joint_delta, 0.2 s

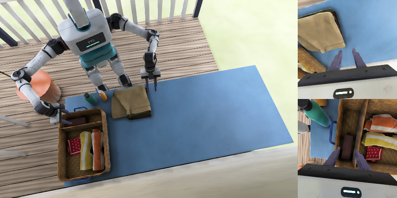R joints 100 63 -95 81 -79 89 -53, 511 -396 143, 5 15 -99, 95 -32 0, 61. L joints 82 38 -58 80 72 -91 14, 634 224 217, 39 -16 -90, 38 92 0, 42. Torso joints 328. Base. Camera 1082 -11 1296, -34 16 -93, 48 88 -3

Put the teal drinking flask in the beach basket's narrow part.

R506499501504498507506500 B500500500
